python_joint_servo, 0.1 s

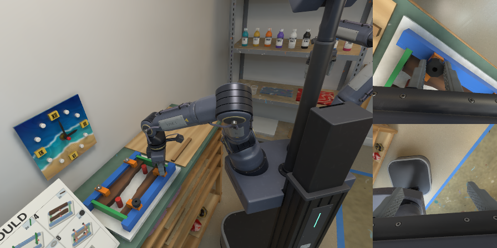R joints -19 -11 -16 100 -23 92 3, 312 -317 1136, 0 0 -100, 0 -100 0, 110. L joints -3 -33 -67 115 -43 64 -149, 56 525 950, 0 0 -100, -99 15 0, 29. Torso joints 495. Base. Camera -591 507 1591, 82 -12 -56, -20 -98 -7
right.servo_j([-0.333, -0.188, -0.276, 1.746, -0.400, 1.598, 0.055])
right.gripper.move(0.110)
left.servo_j([-0.056, -0.574, -1.173, 2.014, -0.755, 1.121, -2.599])
left.gripper.move(0.029)
torso.move(0.495)
base.move(0.000, 0.000, 0.000)

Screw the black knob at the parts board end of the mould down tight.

left.servo_j([-0.059, -0.576, -1.174, 2.014, -0.756, 1.121, -2.605])
left.gripper.move(0.042)
